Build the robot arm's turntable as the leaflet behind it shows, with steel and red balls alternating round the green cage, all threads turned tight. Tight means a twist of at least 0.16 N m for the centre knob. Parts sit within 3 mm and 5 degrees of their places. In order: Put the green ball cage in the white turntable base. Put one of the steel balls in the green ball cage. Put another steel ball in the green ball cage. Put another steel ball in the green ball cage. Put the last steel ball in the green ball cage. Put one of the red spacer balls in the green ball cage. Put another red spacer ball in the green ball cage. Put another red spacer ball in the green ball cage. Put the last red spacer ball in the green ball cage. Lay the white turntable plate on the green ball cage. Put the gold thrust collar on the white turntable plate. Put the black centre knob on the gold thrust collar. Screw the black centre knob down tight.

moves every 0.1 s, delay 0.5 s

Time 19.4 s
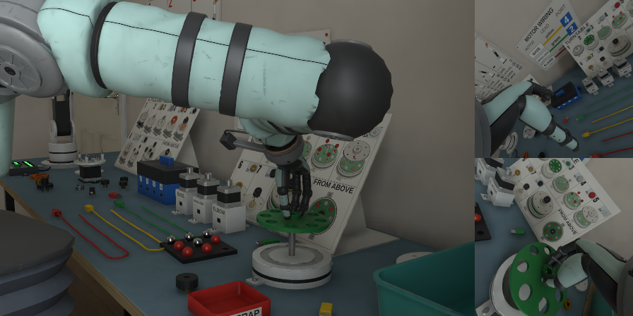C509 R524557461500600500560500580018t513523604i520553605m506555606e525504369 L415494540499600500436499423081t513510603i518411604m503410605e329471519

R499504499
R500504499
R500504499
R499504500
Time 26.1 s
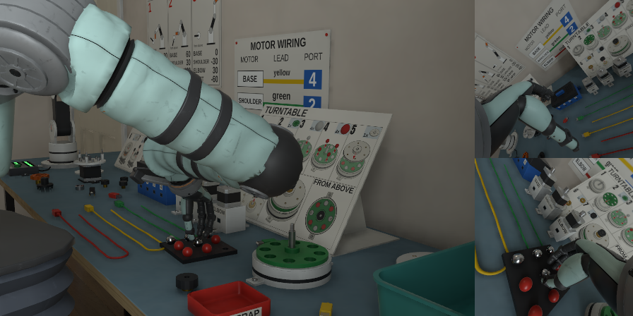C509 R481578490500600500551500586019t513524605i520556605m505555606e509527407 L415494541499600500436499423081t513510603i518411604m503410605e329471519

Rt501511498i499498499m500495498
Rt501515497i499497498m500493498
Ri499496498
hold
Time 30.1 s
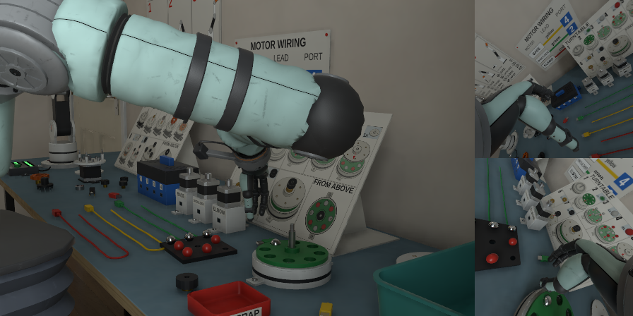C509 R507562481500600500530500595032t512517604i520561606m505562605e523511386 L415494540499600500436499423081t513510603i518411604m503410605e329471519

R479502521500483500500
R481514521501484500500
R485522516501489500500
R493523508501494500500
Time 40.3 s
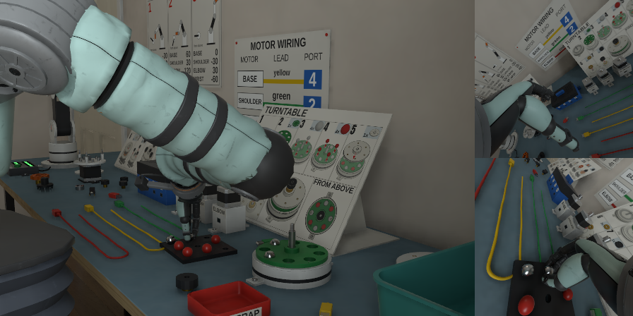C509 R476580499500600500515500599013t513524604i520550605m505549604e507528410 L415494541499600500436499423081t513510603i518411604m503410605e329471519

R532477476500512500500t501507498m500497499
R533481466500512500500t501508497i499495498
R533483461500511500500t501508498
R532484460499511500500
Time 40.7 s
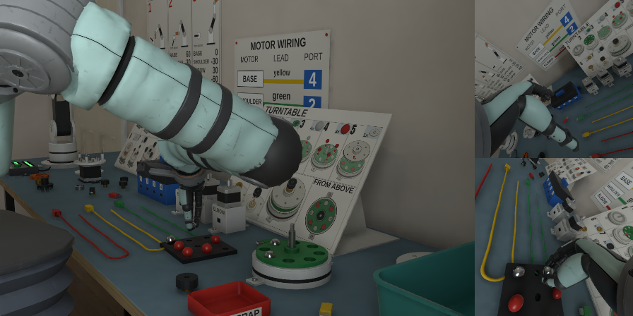C509 R480570497500600500518500598013t513524605i520550605m505550605e511522409 L415494541500600500436499423081t513510603i518411604m503410605e329471519

R531484460499510500500
R530485460499509500500
R531486460499510500500
R532486460500511500500
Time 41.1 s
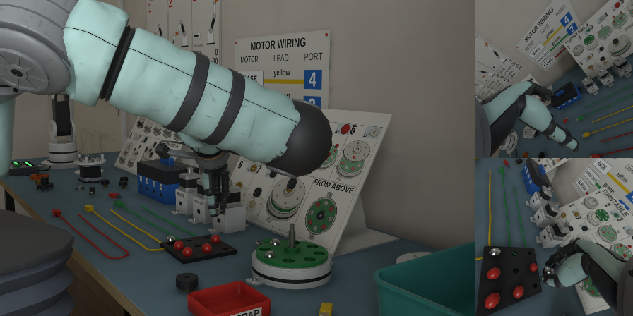C509 R494562485500600501535499594013t513524604i520550605m505550605e519517395 L415494541500600500436499423081t513510603i518411604m503410605e329471519

R533489460500512500500
R534494462499512500500
R535507471499512500500t502507498e498487475
R534520482499512500500
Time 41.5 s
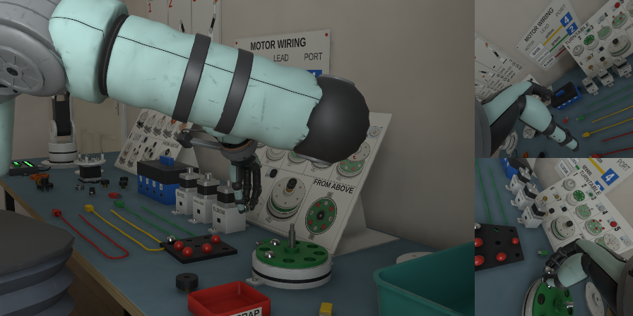C509 R506556470500600500547499588013t513524605i520550605m505550605e523511382 L415494540500600500436499423081t513510603i518411604m503410605e329471519

R526531492500510500500t502506498i500496499
R516537499500507500500t501507498
R508531501
R502521500500501499500
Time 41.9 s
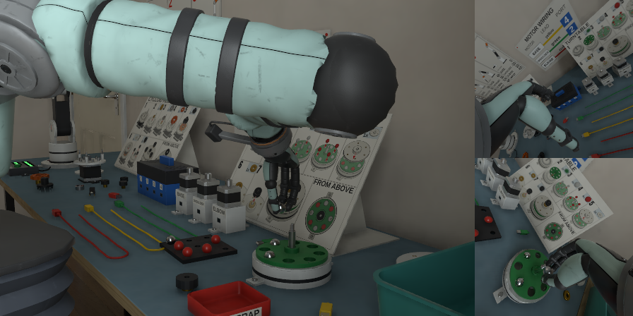C509 R521553453500600501562499579013t513524605i520550605m505550605e525502364 L415494540499600500436499423081t513510603i518411604m503410605e329471519

R499510499t500506499m500498499
Rt500505499m500499499
hold
Ri499497499
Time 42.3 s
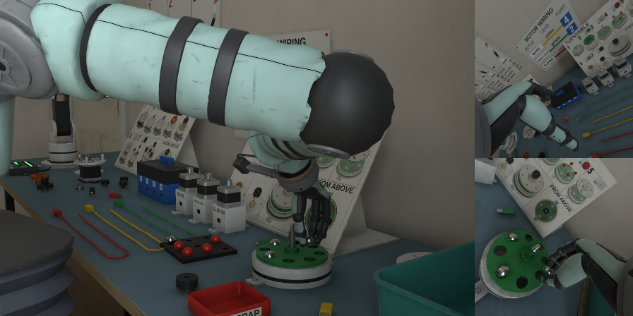C509 R531569451499600500572501570013t514524604i521550605m505549605e523508361 L416494541499600500436499423081t513510603i518411604m503410605e329471519

hold
hold
R499498500
hold
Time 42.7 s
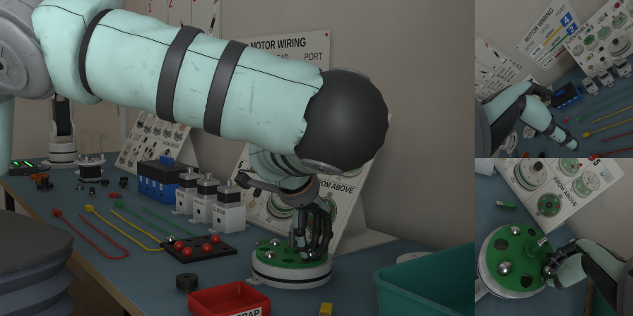C509 R531572451500600500572500570013t513524604i521550605m506550605e522510362 L415494540499600500436499423081t513510603i518411604m503410605e329471519

hold
R499499500
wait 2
R499498499e502494503
Re505485506
Re506480508
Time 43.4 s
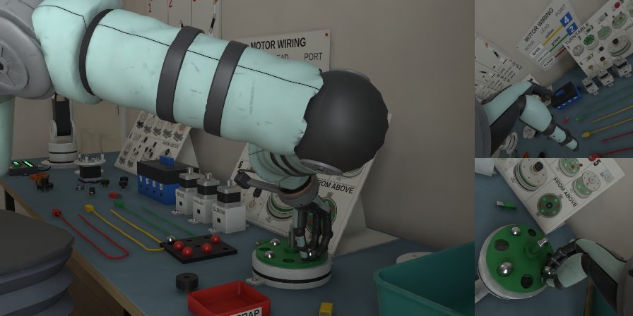C509 R531572451500600500572500570013t513524604i520550605m506550605e522510362 L415494540499600500436499423081t513510603i518411604m503410605e329471519

Re506479509
Re505480509
hold
hold
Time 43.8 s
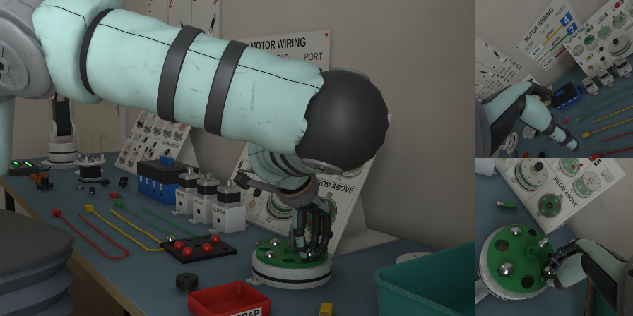C509 R531572451500600500572500570013t513524604i520550605m506550605e523507363 L415494540499600500436499423081t513510603i518411604m503410605e329471519

hold
R500498499t501504499
R500497499t500501500i500499500m500499500
R499495499t500499500i500501500m500501500
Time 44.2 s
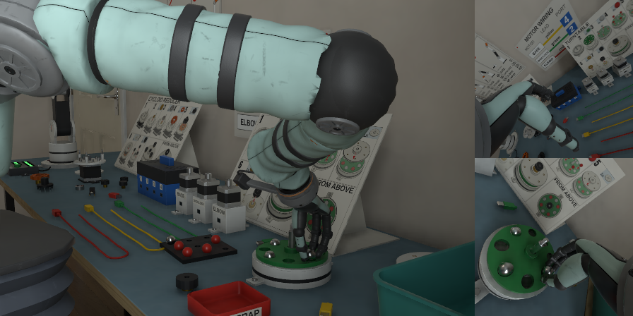C509 R531572451500600500572500570013t513524604i520550605m506550605e525499366 L415494540499600500436499423081t513510603i518411604m503410605e329471519

R498493499t500499500i500502500m500502500
R497484499t500498500i500502500m500503500
R493474498500499500500t500498500i500503500m500503500
R480469496500494500500t500495500i500507500m500508500
R468470496500489500500t500494500i500509500m500509500e500482495
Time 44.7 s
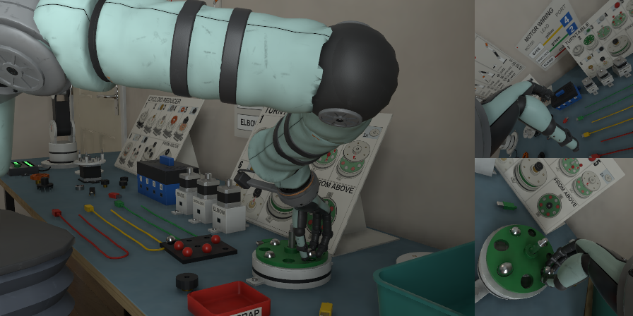C509 R531571451500600500572500570014t513523605i520551606m506550605e525499366 L415494540499600500436499423081t513510603i518411604m503410605e329471519

R459480505500487500500t500497500e502491506
R455491517500487501500
R455501525500488501500
R457506529500489500500
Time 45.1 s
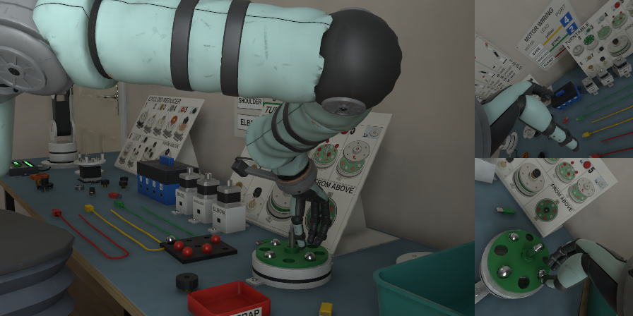C509 R528563450500600500570500571019t513521605i520553605m506553605e525494363 L416494540499600500436499423081t513510603i518411604m503410605e329471519

R458508531500490500500
R459508532500490501500
R461508533500490500500e492517544
R461508533500489500500e489515544
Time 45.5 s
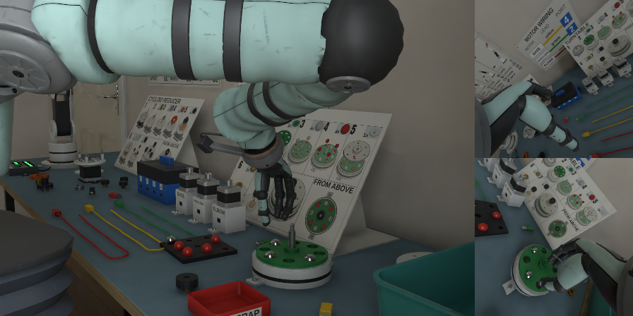C509 R511557455500600500556500583031t513517605i520561606m506561605e526495371 L415494540499600500436499423081t513510603i518411604m503410605e329471519

R462507534501488500500e486514542
R463507535501488500500
R467506533501486500500
R471507529501486501500
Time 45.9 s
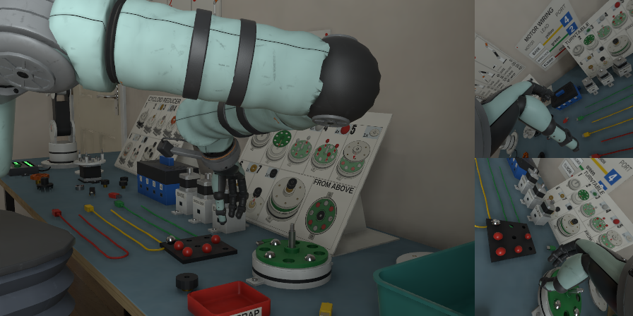C509 R495560467500600500544500590031t513517605i520562606m506561605e525502385 L416494541499600500436499423081t513510603i518411604m503410605e329471519

R478509522501491501500
R484510514
R493506506
R499501501
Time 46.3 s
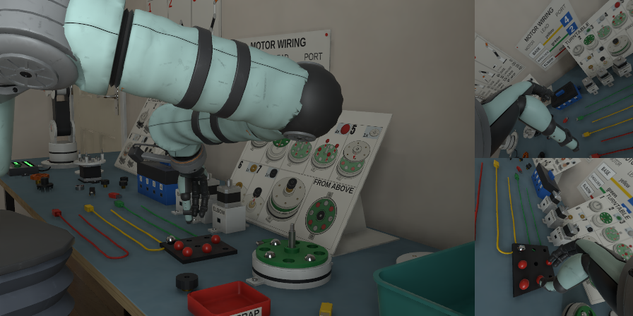C509 R476565485501600499525501597031t513517605i520562606m506561605e517509407 L415494541499600500436499423081t513510603i518411604m503410605e329471519

hold
hold
hold
hold
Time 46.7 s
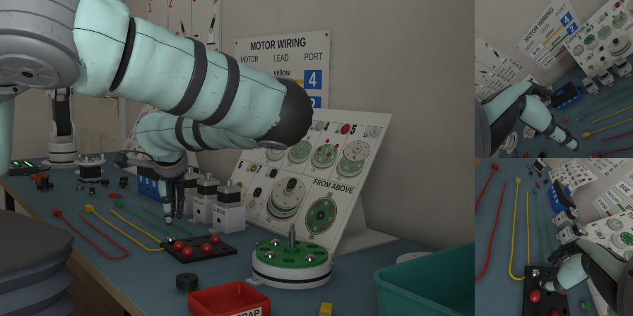C509 R467569493500600499514501599031t513518605i520562606m506561605e513512414 L415494541499600500436499423081t513510603i518411604m503410605e329471519

hold
R501498498
hold
hold
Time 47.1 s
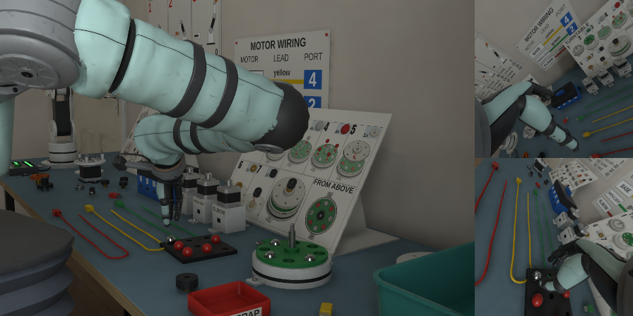C509 R467569494500600500514500599031t513517605i520562606m506561605e512513414 L415494541499600500436499423081t513510603i518411604m503410605e329471519

hold
R499510499t500506500i500494500m500495500
R499521499
R500522499t500506500i500494500m500495500
R500517499t500505500i500494500m500495500
R500510499t500504500i500494500m500495500
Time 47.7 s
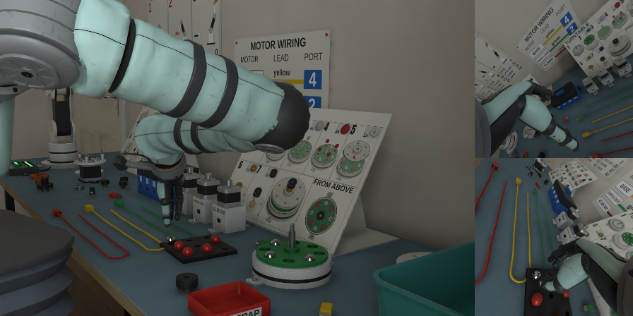C509 R467569494500600500515500599031t513517605i520562606m506561605e513513414 L415494541499600500436499423081t513510603i518411604m503410605e329471519

Rt500502500i500494500m500495500
R500499498t500499500i499494500m500495500
Rt500502499i499498499m500499499
Rt500509498i499497499m500498499
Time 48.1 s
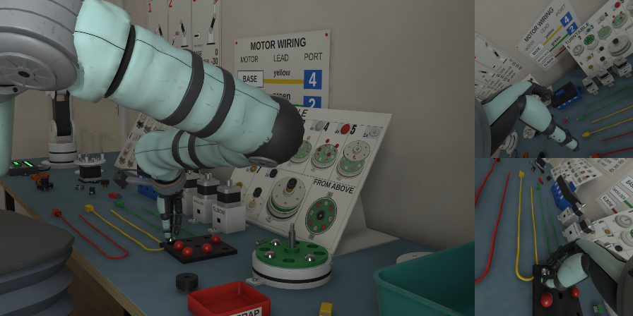C509 R467578494500600500515500599020t513523605i520556606m506556605e511518414 L415494541499600500436499423081t513510603i518411604m503410605e329471519

Rt501515496i499496498m499497498
Rt501516495i499494498m499495498
Ri499493497
Ri499492497m500493497
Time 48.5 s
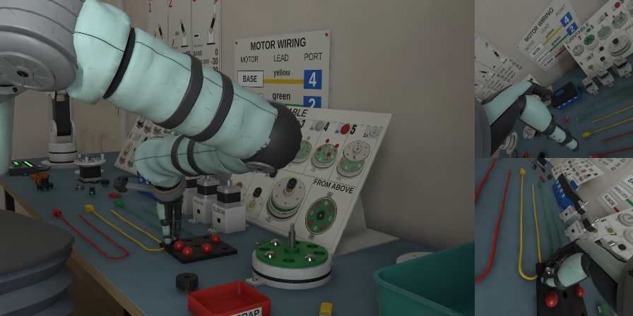C509 R467579494500600500514500599015t513523605i520550606m506551606e510519413 L415494541499600500436499423081t513510603i518411604m503410605e329471519

Rt501513496
R501496499t501512497i498493498
R504483499t501511497i498494498m500495498e505487502
R510470498t501510497e511478500
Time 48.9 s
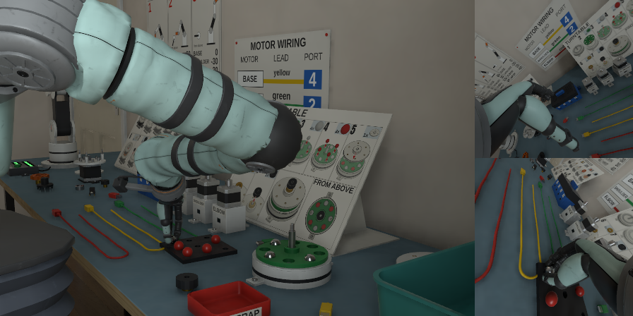C509 R467579494500600500515500599012t513527604i520550606m505552605e510519413 L415494541499600500436499423081t513510603i518411604m503410605e329471519

R526468496500501500500t501509497i499495498e516475490
R542474493t501509498i499495499m500496499
R550480488500500500500t501508498i499496499
R552486484500499500500
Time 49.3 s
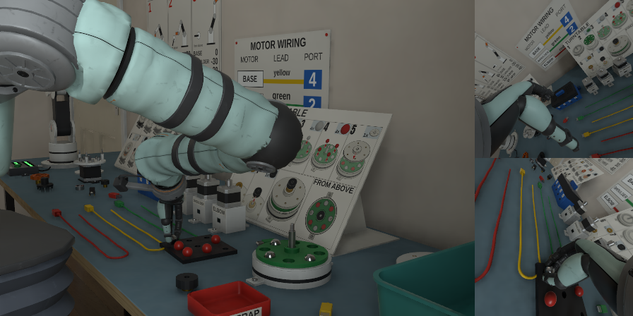C509 R468577494500600500515500599012t513526605i520550605m505552605e511517414 L415494541499600500436499423081t513510603i518411604m503410605e329471519

R552489482500499500500
R551490480500499500500
R551492477500499500500
R550495475
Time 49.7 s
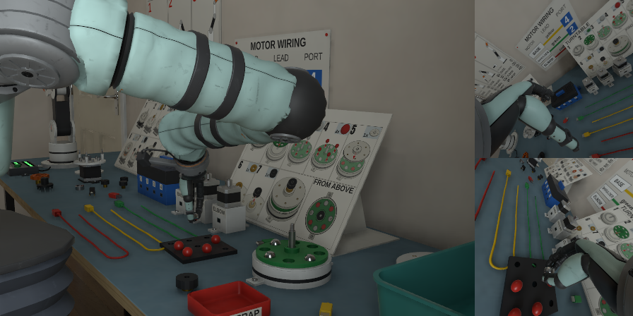C509 R484566491500600500515500599012t513526605i520550606m505552605e519507405 L415494541500600500436499423081t513510603i518411604m503410605e329471519

R549498473
R547501471500501500500e503489474
R542509472e502493479
R535517476500501499500
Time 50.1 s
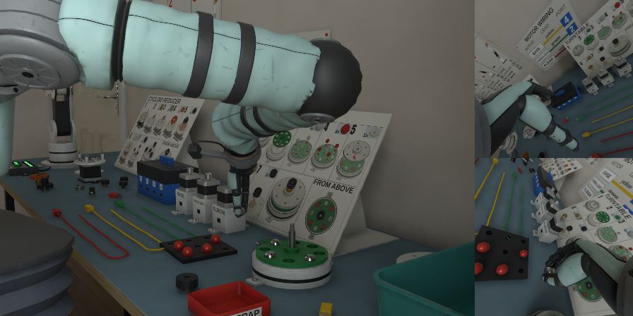C509 R504562484500600500514500599012t513526605i520550606m505552605e524501394 L415494540499600500436499423081t513510603i518411604m503410605e329471519

R522520485
R509518493
R501511498
hold
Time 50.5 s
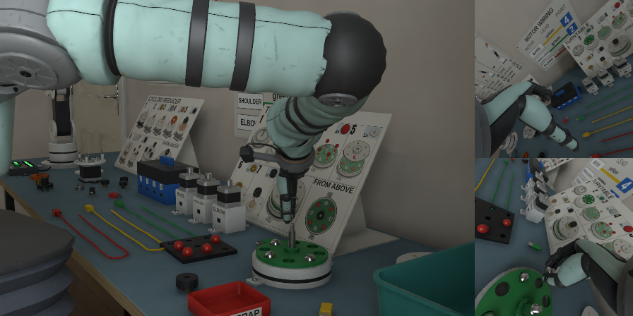C509 R528564471500600500514500599012t513526605i520550606m505552605e527495378 L415494540499600500436499423081t513510603i518411604m503410605e329471519

hold
hold
hold
R499499499
